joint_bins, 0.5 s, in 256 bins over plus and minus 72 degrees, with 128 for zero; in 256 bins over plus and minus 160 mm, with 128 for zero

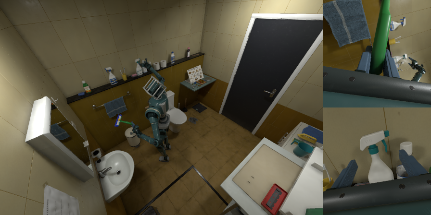R joints 131 84 -75 97 -141 74 33, 409 -627 677, 75 -66 0, -66 -75 1, 88. L joints -27 42 -10 117 3 32 95, 380 188 166, 72 -63 29, -47 -14 87, 23. Torso joints 510. Base. Camera -305 1168 1374, 19 -73 -66, -98 -19 -7

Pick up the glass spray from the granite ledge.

127 127 128 123 128 124 127 205 128 128 128 128 128 128 128 2 128 128 128 128
